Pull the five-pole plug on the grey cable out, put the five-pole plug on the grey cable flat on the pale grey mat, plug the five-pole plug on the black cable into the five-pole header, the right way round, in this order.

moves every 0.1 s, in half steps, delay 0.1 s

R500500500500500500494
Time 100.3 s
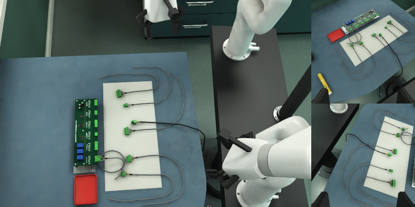C560 R519748459513583446409489460089e614691519 L553735345443576531550502587089e667736378

R495500491500506500500
R489502476500514500493
R479506452498524502500
R468510432498536502494
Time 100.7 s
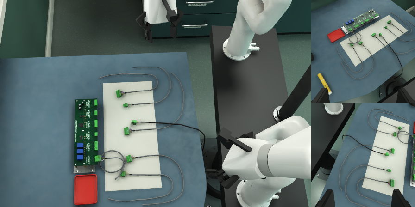C560 R517748456510583445407489466078e614691519 L553735345443576531550502587089e667736378

R458512413498546502500
R452512400496556501495
R449512393496560501500
R449512393495560503494
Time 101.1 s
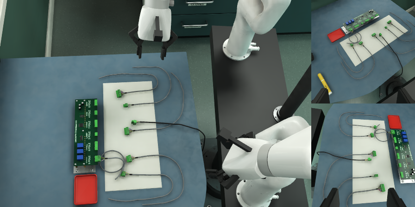C560 R508751437490582444401489501068e611691516 L553735345443576531550502587089e667736378

R449510393495558503500
R449512395494560501500
R452510400493556503495
R455508406493552503500
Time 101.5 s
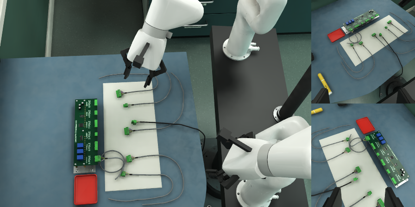C560 R497753416468581451410490542059e601691509 L553735345443576531550502587089e667736378

R458508405494552501494
R454510402494554499500e431532431
R451514398494556499494
R449522395494560501500
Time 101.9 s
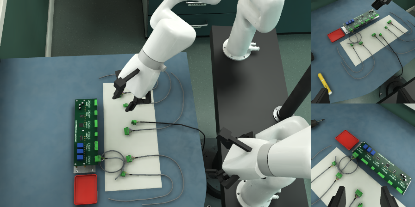C560 R487755396452580464432493573048e586696499 L553735345443576531550502587089e667736378

R450536401494560499495
R452556414494560499500
R456574429494558499495
R465594448496548499500
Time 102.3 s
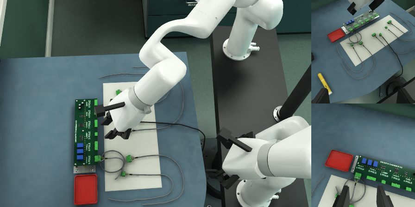C560 R477764376442580483470498595037e574711476 L553735345443576531550502587089e667736378

R473598468498536502500
R478588483498520502500
R487576492
R488548500
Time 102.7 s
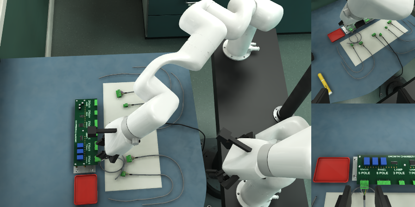C560 R472784370441581495491500600035e568732461 L553735345443576531550502587089e667736378

R492528499
R498518502
hold
hold
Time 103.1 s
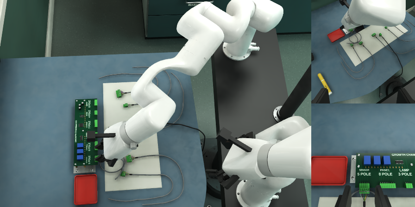C560 R470790370440580495491500600035e567734460 L553735345443576531550502587089e667736378

hold
R496516499500500500495
R492530501
R491542503
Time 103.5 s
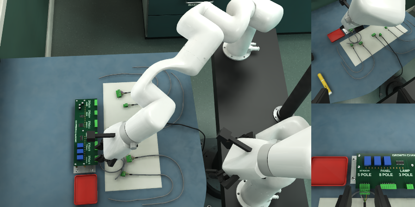C560 R470791370440580494491500600030e567735460 L553735345443576531550502587089e667736378

R491536503
R496530499
R498522500
R500508500
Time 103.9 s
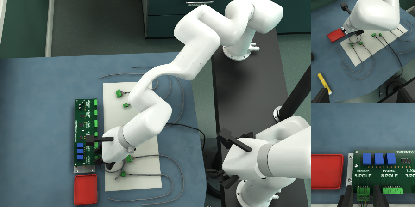C560 R468798370440580494491500600030e566738460 L553735345443576531550502587089e667736378

hold
hold
R500500500500500500470
hold
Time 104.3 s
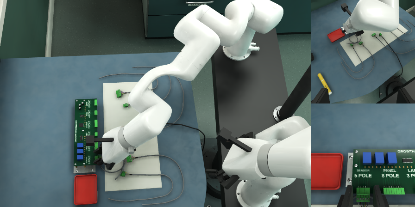C560 R469799370440580494491500600030e566738459 L553735345443576531550502587089e667736378

hold
hold
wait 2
R505500497500500498500
R511500494499498496500
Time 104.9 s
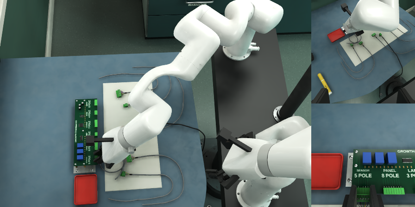C560 R469799370440580494491500600018e566738459 L553735345443576531550502587089e667736378

R519500493
R529500494
R533498497
R530498502501500496500
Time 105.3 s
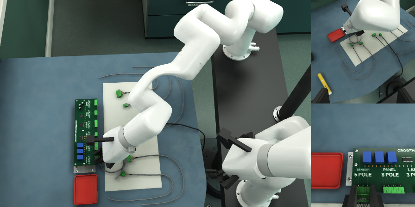C560 R469799370440580494490501600018e566736460 L553735345443576531550502587089e667736378

R509498509502502500500
hold
hold
hold
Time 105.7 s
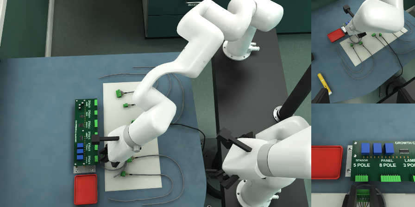C560 R473799371441581494490500600018e568733461 L553735345443576531550502587089e667736378

hold
hold
R498500514508506501500
R498502530516510504500
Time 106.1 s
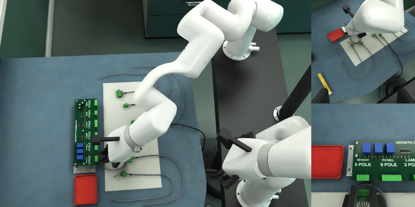C560 R473799371441581495491500600018e568733460 L553735345443576531550502587089e667736378

R500504540523514506500
R501504549527518508500
R502502553531520509500
R504502553529522508500
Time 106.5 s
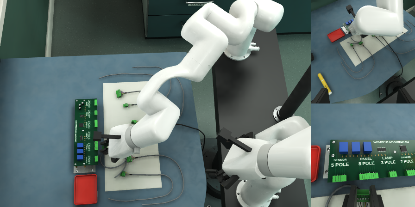C560 R473799380438577515502483599018e570734458 L553735345443576531550502587089e667736378

R504502551523524508500
R506502552519528509500
R507500550513532510500
R509504550509534509500
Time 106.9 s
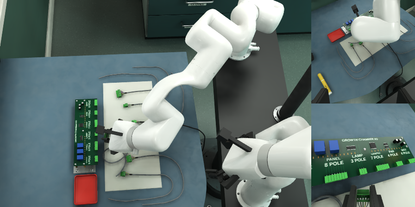C560 R474799391439570537521469593018e572739455 L553735345443576531550502587089e667736378

R507506550507536509500
R508512544507534509500
R505522533507524507500
R503526523503516505500
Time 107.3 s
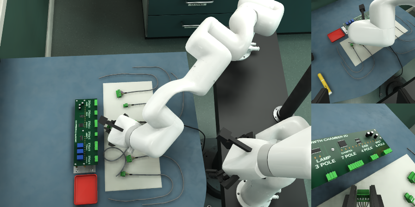C560 R476801400446564554545467583018e572746453 L553735345443576531550502587089e667736378

R498518512488508502500
R499508508472500498500
R499500506462496496500
R503506505460496494500
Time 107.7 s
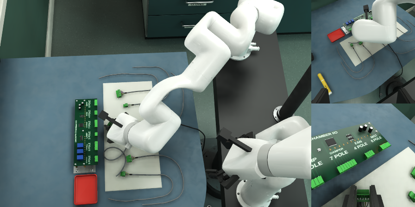C560 R476804403447569549549477584018e572742454 L553735345443576531550502587089e667736378

R503506507460496494500
R499502506462498496500
R500500502476498496500
R502502500
